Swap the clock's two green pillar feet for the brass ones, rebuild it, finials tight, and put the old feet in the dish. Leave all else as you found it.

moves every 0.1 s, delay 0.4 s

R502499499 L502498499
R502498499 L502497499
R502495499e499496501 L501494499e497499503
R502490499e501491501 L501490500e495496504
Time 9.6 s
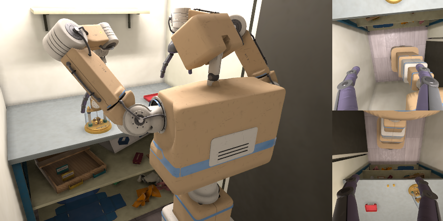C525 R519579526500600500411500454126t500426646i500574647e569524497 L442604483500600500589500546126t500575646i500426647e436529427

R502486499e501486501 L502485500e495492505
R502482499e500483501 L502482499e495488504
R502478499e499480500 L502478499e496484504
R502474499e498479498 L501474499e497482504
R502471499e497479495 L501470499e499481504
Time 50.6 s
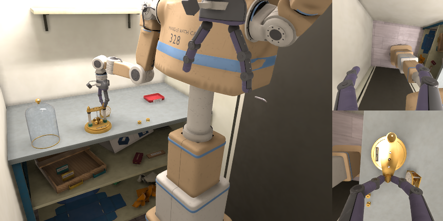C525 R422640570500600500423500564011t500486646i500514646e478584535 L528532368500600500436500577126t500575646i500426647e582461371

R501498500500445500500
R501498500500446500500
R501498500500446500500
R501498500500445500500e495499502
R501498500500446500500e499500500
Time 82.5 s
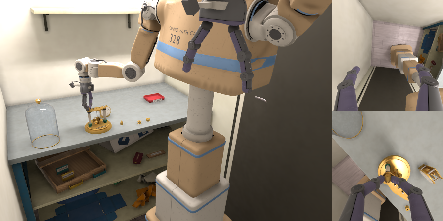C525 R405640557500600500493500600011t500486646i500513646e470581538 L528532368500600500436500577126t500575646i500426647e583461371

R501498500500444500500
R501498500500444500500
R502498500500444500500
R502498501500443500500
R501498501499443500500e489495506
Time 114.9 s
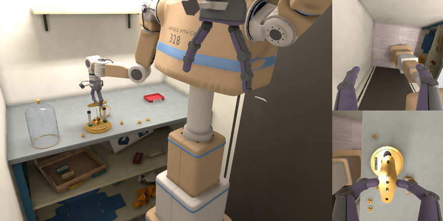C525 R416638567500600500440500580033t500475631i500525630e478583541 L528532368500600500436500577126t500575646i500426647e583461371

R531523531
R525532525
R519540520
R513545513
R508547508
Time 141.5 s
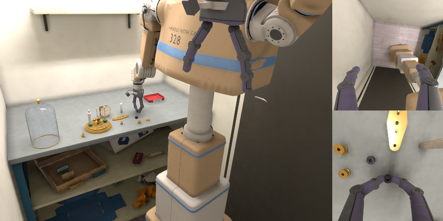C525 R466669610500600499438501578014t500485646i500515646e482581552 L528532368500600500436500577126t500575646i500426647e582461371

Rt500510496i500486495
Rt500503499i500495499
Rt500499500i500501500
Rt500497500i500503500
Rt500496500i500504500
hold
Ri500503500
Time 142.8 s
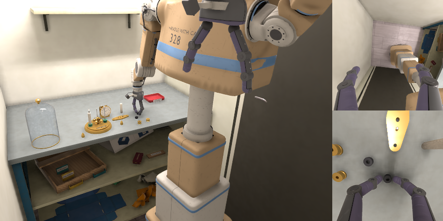C525 R465670610500600500438500578024t500480646i500520646e482581552 L528532368500600500436500577126t500575646i500426647e582461371

R477457481
R469464475
R463473470
R460479467
R459482466
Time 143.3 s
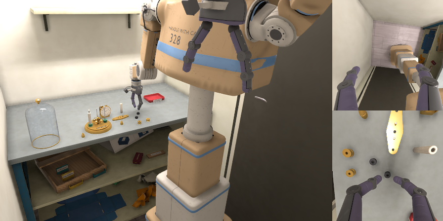C525 R462655607500600501438500578026t500478646i500521646e485584544 L528532368500600500436500577126t500575646i500426647e582461371

R459483467
R459483468
R459482468
R458482467
R459483467
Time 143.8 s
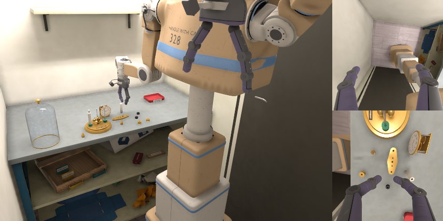C525 R442643590501600501438500578026t500478646i500521646e488584541 L528532368500600500436500577126t500575646i500426647e582461371

R458483466
R459485467
R462492469
R466500472
R477509482
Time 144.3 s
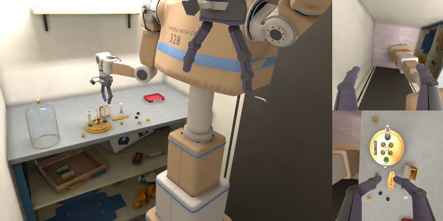C525 R421635572501600501438500578026t500478646i500521646e479583544 L528532368500600500436500577126t500575646i500426647e582461371

R489513490
R498509497
hold
hold
hold
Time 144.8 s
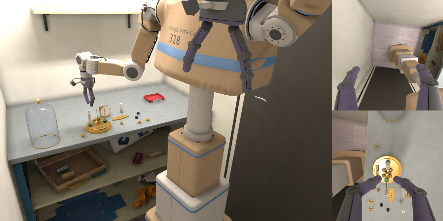C525 R405635557501600500438500578026t500478646i500521646e468580540 L528532368500600500436500577126t500575646i500426647e583461371

R501506500t500501500
R500514501
R501521500
R501525500
R501527500
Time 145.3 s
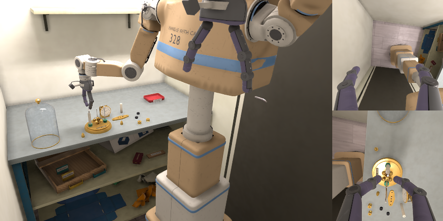C525 R405637557500600500438500578026t500478646i500521646e468580539 L528532368500600500436500577126t500575646i500426647e583461371

R501524501
R501516500
R501509500
R501503500
hold
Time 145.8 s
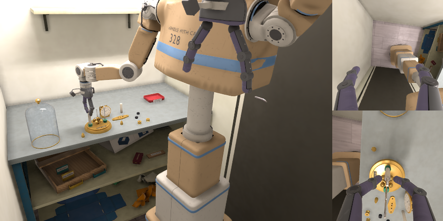C525 R404649557501600500438501578025t500479646i500521646e466580535 L528532368500600500436500577126t500575646i500426647e583461371

hold
hold
Rt500505500i500496500
hold
Rt500505500i500496500
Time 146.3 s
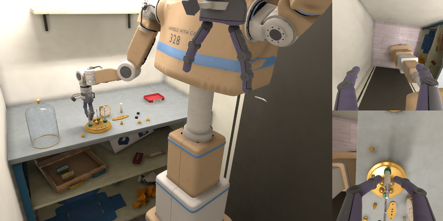C525 R404653557500600500438500578025t500479646i500521646e465579534 L528532368500600500436500577126t500575646i500426647e583461371

Rt500505500i500496500
Rt500505500i500496500
Rt500499500i500496500
Rt500499500i500499501
Rt500507497i500492497
Rt500515494i500484493
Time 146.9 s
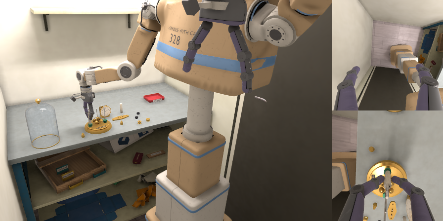C525 R404653557500600500438500578013t500486646i500515646e465579534 L528532368500600500436500577126t500575646i500426647e583461371

Rt500518492i500477488
R501493501i500478489
R501484501
R501475501
R501467501
R501462501
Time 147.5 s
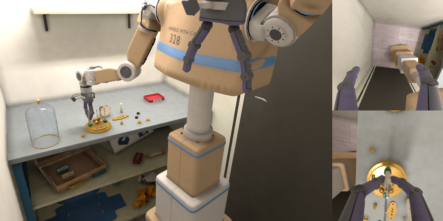C525 R404653557500600500438500578009t500487646i500513646e465579534 L528532368500600500436500577126t500575646i500426647e583461371

R501461501
R502460502
R504460503
R511466510
R522478521
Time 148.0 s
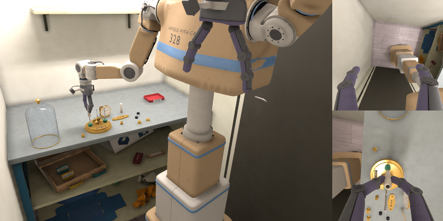C525 R404639557500600500438500578009t500487646i500513646e468580539 L528532368500600500436500577126t500575646i500426647e583461371

R531493530
R537506535
R538515537
R538518537
R538519538
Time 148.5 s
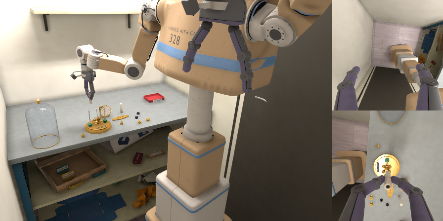C525 R410624563500600500438500578009t500488646i500513646e474580548 L528532368500600500436500577126t500575646i500426647e583461371

R539520538
R539520538
R539520538
R539520538
R539520538
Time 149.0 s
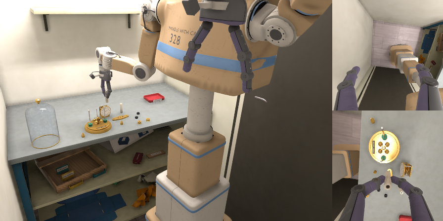C525 R428632583500600499438500578009t500488646i500513646e483583547 L528532368500600500436500577126t500575646i500426647e582461371

R537519537501500500500
R538519538
R538520537
R537522537
R531525531
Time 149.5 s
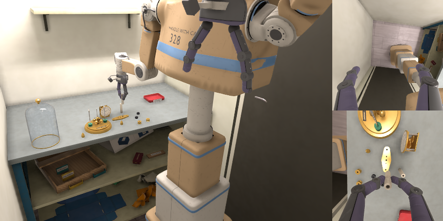C525 R447643604500600499438501578009t500488646i500513646e482582548 L528532368500600500436500577126t500575646i500426647e582461371

R524529524
R514526514
R506517506
R502508502
R501503500
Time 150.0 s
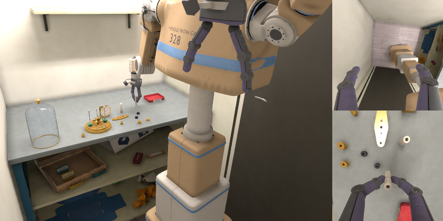C525 R464656622500600499438500578009t500488646i500513646e480577561 L528532368500600500436500577126t500575646i500426647e582461371

hold
hold
hold
Rt500508497i500489496
Rt500499500i500499500
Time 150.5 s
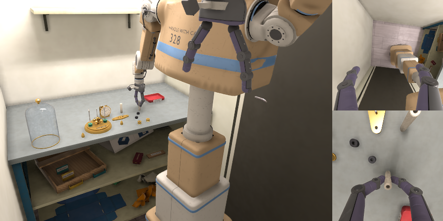C525 R466663625500600500438500578009t500488645i500513646e480575565 L528532368500600500436500577126t500575646i500426647e582461371

Rt500498500i500502500
Rt500496500i500504500
Rt500489500i500510500
Rt500489500i500511500
Rt500493500i500507500
hold
R501494500
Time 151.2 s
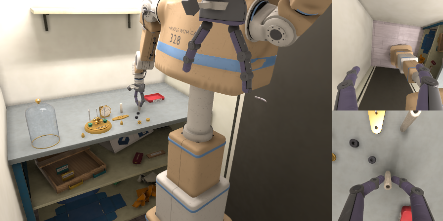C525 R466663625500600500438500578020t500482646i500518646e480575565 L528532368500600500436500577126t500575646i500426647e582461371

R501486500
R501473499
R499459497
R492455490499500501500
R483458479498500503500
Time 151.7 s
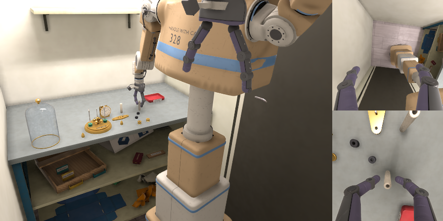C525 R466660625500600500438500578034t500475646i500525646e480576564 L528532368500600500436500577126t500575646i500426647e582461371

R474468470496500504500
R469480464496500504500
R467490461496500505500
R465494459496500505500
R465495460495500505500
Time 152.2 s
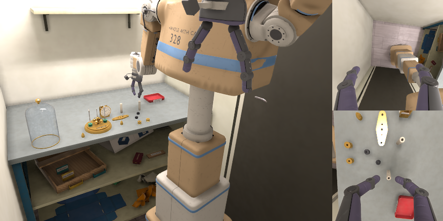C525 R460641617497600498438499578034t500475646i500525646e483581554 L528532368500600500436500577126t500575646i500426647e582461371

R466495460495500505500
R466496460496500506500
R466496460496500506500
R466496460496500505500
R467496461496500505500
